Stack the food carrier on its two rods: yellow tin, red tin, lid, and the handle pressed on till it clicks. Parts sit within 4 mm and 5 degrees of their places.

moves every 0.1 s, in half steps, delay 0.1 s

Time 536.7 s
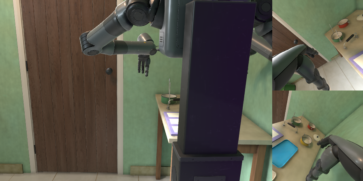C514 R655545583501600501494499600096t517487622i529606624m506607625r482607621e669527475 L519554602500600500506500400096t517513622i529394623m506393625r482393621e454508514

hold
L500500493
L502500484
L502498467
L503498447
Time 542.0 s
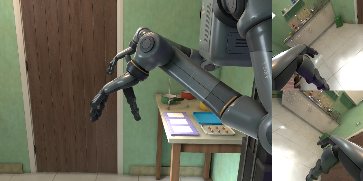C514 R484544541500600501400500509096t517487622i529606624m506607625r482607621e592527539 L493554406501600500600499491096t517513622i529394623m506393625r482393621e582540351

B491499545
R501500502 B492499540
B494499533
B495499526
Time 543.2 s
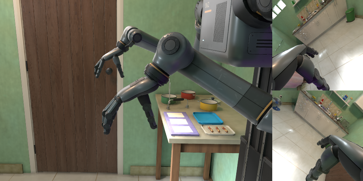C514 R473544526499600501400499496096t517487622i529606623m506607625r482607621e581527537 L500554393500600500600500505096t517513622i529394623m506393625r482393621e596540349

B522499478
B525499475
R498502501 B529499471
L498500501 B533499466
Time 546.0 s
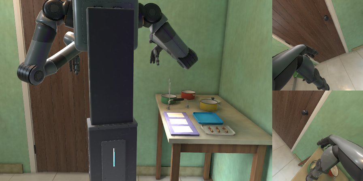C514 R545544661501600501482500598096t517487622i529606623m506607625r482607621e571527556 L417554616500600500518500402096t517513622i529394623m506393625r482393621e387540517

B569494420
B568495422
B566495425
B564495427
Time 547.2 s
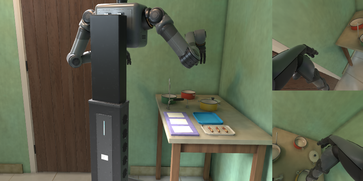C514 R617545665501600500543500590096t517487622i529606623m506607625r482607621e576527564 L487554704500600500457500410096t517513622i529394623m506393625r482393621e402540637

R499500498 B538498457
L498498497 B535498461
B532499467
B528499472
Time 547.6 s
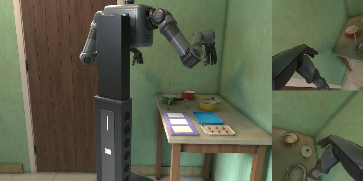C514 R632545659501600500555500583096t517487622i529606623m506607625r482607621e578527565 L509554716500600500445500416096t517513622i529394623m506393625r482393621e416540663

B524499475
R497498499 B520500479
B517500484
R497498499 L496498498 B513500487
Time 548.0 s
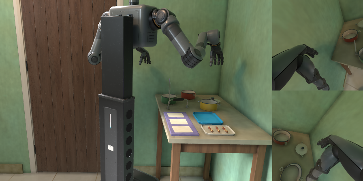C514 R641545657501600500561500579096t517487622i529606623m506607625r482607621e579527566 L522554722500600500439500421096t517513622i529394623m506393625r482393621e427540678

B508500490
B503500495
hold
hold
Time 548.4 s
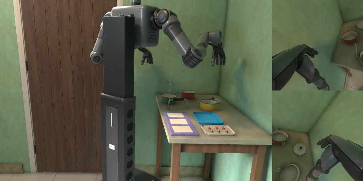C514 R644545656501600500563500578096t517487622i529606623m506607625r482607621e581527568 L526554724500600500437500422096t517513622i529394623m506393625r482393621e431540682

R499498498
hold
hold
hold
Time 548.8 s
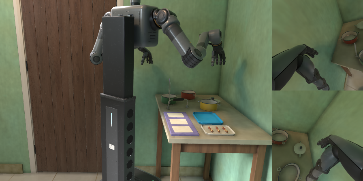C514 R643544656501600500563499578096t517487622i529606623m506607625r482607621e580527567 L526554724500600500437500422096t517513622i529394623m506393625r482393621e431540682

hold
hold
hold
R498502508500498500500
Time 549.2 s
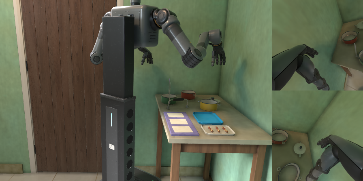C514 R643544655501600500563499578096t517487622i529606623m506607625r482607621e580527567 L526554724500600500437500422096t517513622i529394623m506393625r482393621e431540682

R492504524502492499500e512496504
R485510546503486501500e522490507
R476514564503480501500e532486512
R468520577504474502500e542480515
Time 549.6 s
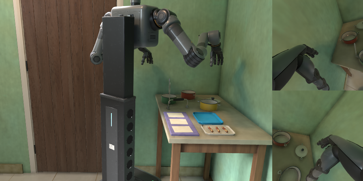C514 R641546662500600501557499582096t517487622i529606623m506607625r482607621e583526568 L526553724500600500437500422096t517513622i529394623m506393625r482393621e431540682

R459528586504468502500e548474518
R454538586504466502500e552468520
R452546578502468503500e555462521
R450556562499468503500e556454522
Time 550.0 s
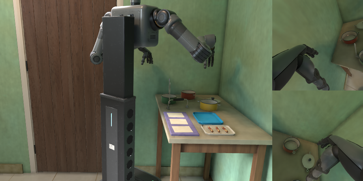C514 R631555682498600502534498594096t517487622i529606623m506607625r482607621e596519574 L526554724500600500437500422096t517513622i529394623m506393625r482393621e431540682

R457564543497470502500e555446521
R471570522495476503500e551440519
R488570501493482504500e547438516
R505570479492488503500e542434513
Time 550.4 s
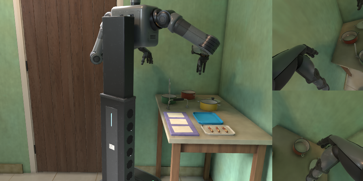C514 R624569687495600497516504599096t517487622i529606623m506607625r482607621e607506578 L526554724500600500437500422096t517513622i529394623m506393625r482393621e431540682

R523564463491492501500e534434508
R537554448490498499500e528436505
R547544442492502498500e521442503
R551534439493506497500e516444499
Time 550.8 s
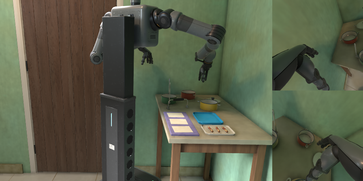C514 R630580679495599490514510599096t517487622i529606623m506607625r482607621e613496579 L526554724500600500437500422096t517513622i529394623m506393625r482393621e431540682

R550524442495506496500e511454498
R543516449495506496500e507466500
R535510462496506498500e503476498
R520506477e503486501
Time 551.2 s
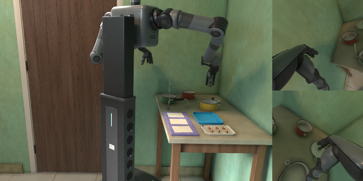C514 R640585667497599487518514597096t517487622i529606623m506607625r482607621e615486579 L526554724500600500437500422096t517513622i529394623m506393625r482393621e431540682

R509502489
R502498499
hold
hold
R500502500t500501500i500499500m500499500r500499500
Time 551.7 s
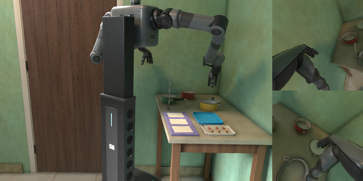C514 R642586665497599486519514597096t517487622i529606623m506607625r482607621e615484579 L526554724500600500437500422096t517513622i529394623m506393625r482393621e431540682

R500504500t500504501i500496501m500495500r500495500
R500506500i500496501
R498510501t500508501i499493501m500495500r500495500
R498512501t500507501i499493500m500495500r500495500
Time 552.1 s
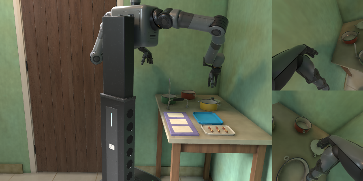C514 R642587665497599486519514597095t517491623i529602624m506603625r482602621e615485579 L526554724500600500437500422096t517513622i529394623m506393625r482393621e431540682

R500514500t500507501m500495500r500495500
R502514499t500506500i500496500m500495500r500495500
R499514498i499494500m500495500r500495500
R498512501t500504500m500495500r500495500
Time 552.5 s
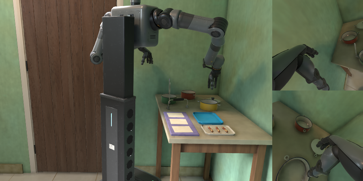C514 R642590665497599486519514597079t517500624i528594625m506597625r483596621e615487580 L526554724500600500437500422096t517513622i529394623m506393625r482393621e431540682

R500514500499500498500t500505500i500495500m500493500r501493500
R500514500t500505500i499495500
R500514500t500505500i499494500m500493500r501493500
R500514500t500504500i499495500
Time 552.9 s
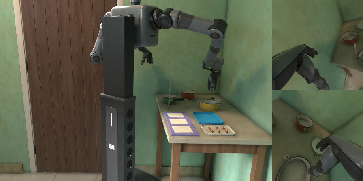C514 R642593665498599486519514597066t517505624i527587625m506589625r484589621e615489580 L526554724500600500437500422096t517513622i529394623m506393625r482393621e431540682

R500514500t500507500i499495500m500493500r500495500
R500512500t500504500i500495500r500495500
R500512500t500506500i500495500m500493500r501493500
R498514501i500495500
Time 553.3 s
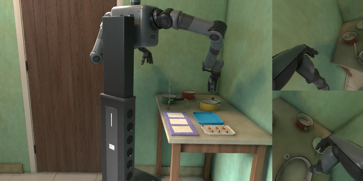C514 R642596665497599486519514597053t517511624i527581625m506582625r484582621e615491581 L526554724500600500437500422096t517513622i529394623m506393625r482393621e431540682

R498514501t499506500i500495500m500493500r500495500
R500514500t499509500i500495500r500495500
R500514500t500504500i500495500m500495500r500495500
R500512500t500504500i500496500m500496500r500495500
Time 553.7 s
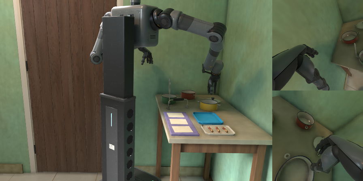C514 R642599665498599486519514597039t516519624i526575625m506575625r485575621e615493582 L526554724500600500437500422096t517513622i529394623m506393625r482393621e431540682

R500510500t500503500i500498500m500499500
R500506500t501516497i499492499m500496499
R499504498t500502500i500499500m500499500
hold
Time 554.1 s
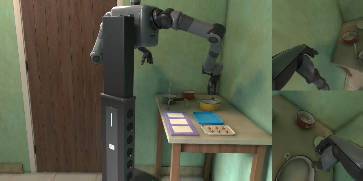C514 R642601665498599486519514597025t517528623i525568624m506571624r485571621e614495583 L526554724500600500437500422096t517513622i529394623m506393625r482393621e431540682

hold
hold
hold
R496506501
R491514501
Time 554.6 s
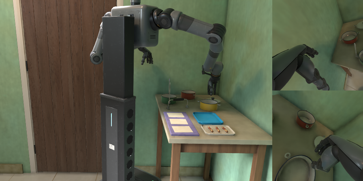C514 R642601665498599486519514597031t517523624i526571625m506571624r485571621e614495582 L526554724500600500437500422096t517513622i529394623m506393625r482393621e431540682

R486524500
R483534500t500503500i500498500m500497500r500497500
R483542500t500505500i500495500m500495500r500495500
R486546500t500505500m500495500r500495500
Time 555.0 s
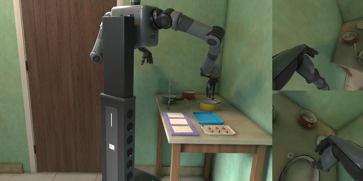C514 R639606665497599486519514597030t517523624i526570625m506571625r485571621e613499583 L526554724500600500437500422096t517513622i529394623m506393625r482393621e431540682

R492544498t500505500i500495500m500495500r500495500
R497538499t500504500i500495500m500495500r500495500
R500528500t500504500i500495500m500495500r500495500
R500518500t500504500i500495500m500495500r500495500
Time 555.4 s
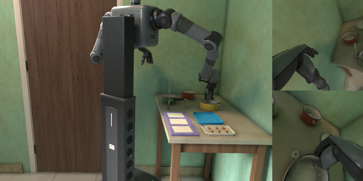C514 R637615665497599486519514597018t517530624i525564625m506564625r486564621e611506585 L526554724500600500437500422096t517513622i529394623m506393625r482393621e431540682

Rt500505500i500495500m500495500r500495500
Rt500505500i500495500m500495500r500495500
Rt500505500i500495500m500495500r500495500
Rt500505500i499495500m500495500r500494500
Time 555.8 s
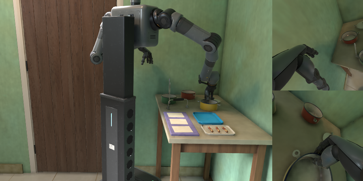C514 R637617665497599486519514597006t517535624i524558625m506558625r486558621e610507586 L526554724500600500437500422096t517513622i529394623m506393625r482393621e431540682

Rt500505500i499495500m500495500r500495500
Rt501509497i500495498m500497498r500494500
Rt504529486i499485492m500492495
Rt508544471i498476485m500487491
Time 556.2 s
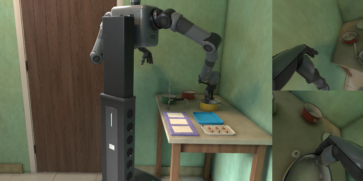C514 R637617665498599486519514597000t517538624i524553625m506555625r487551621e610507586 L526554724500600500437500422096t517513622i529394623m506393625r482393621e431540682

R498498501t509547466i498472483m500484491r501492496
R498490501500502500500t509546467i498471483m500483491r501490495
R497476502t509545468
R494456502500506500500t510545468r501492496
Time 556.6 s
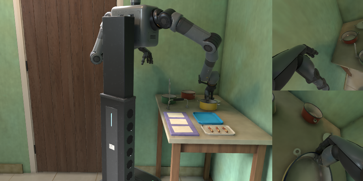C514 R637617665497599486520514597000t516541623i524554624m506554624r487549621e610507586 L526554724500600500437500422096t517513622i529394623m506393625r482393621e431540682

R489436505500512500500r500495497
R480422506500520500500
R472414512500526500500
R462412516500530500500
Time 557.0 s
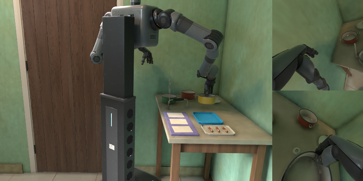C514 R634604666497599487528514595000t516541623i524554624m506554624r487548620e610503579 L526554724500600500437500422096t517513622i529394623m506393625r482393621e431540682

R457416519500532500500
R450422522500534500500e495490482
R445428525500534500500
R439432527500534500500
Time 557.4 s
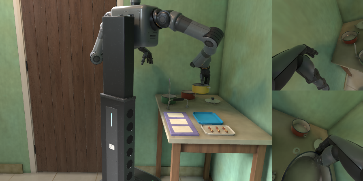C514 R625586670494599489549513586000t516541623i524554624m506554624r487548620e608500572 L526554724500600500437500422096t517513622i529394623m506393625r482393621e431540682

R434438530501534502500
R427444532500534500500
R423452533500536500500
R420462535500538500500
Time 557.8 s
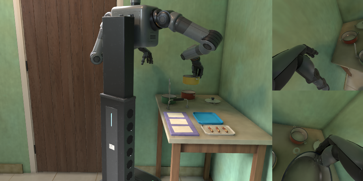C514 R612573676492599492570511571000t516541623i524554624m506554624r487548620e606505574 L526554724500600500437500422096t517513622i529394623m506393625r482393621e431540682

R418472536500538500500
R422484535499536498500e480568574
R432494529499534498500
R451500521500526500500
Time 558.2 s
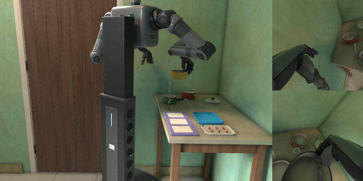C514 R595566683491599495587510548000t516541623i524554624m506554624r487548620e602520586 L526554724500600500437500422096t517513622i529394623m506393625r482393621e431540682

R470504513498516501500t512545467
R486502504
hold
hold
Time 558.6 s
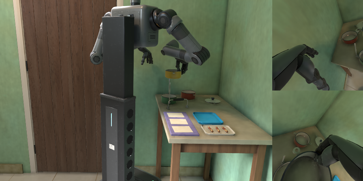C514 R588567687491600496593510536000t516542622i524554624m506554624r487548620e598527594 L526554724500600500437500422096t517513622i529394623m506393625r482393621e431540682

R500500500
hold
R493502504501500502500
R488506508503500501500
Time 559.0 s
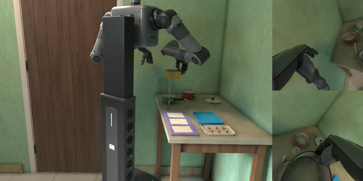C514 R588567687491599496593510536000t516542622i524554624m506554624r487548620e598527594 L526554724500600500437500422096t517513622i529394623m506393625r482393621e431540682

R485516513506502501500
R482528517
R485546513503500501500
R487558509503500501500
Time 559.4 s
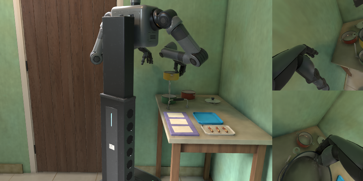C514 R584572690490600499593510536000t516542622i524554624m506554624r487547620e596529596 L526554724500600500437500422096t517513622i529394623m506393625r482393621e431540682

R493566504503500501500e491506497
R498568501t511545468i498470482m500484491r500496498e493504497
R500568500e492508498
R499570498e488510501
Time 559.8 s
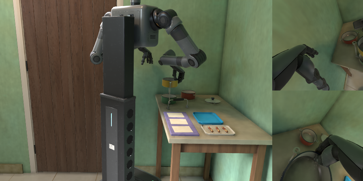C514 R583588691490600500593509536000t516542622i524554624m506554624r487547620e593531596 L526554724500600500437500422096t517513622i529394623m506393625r482393621e431540682

R500568500
R500564500
R500550500
R499534498
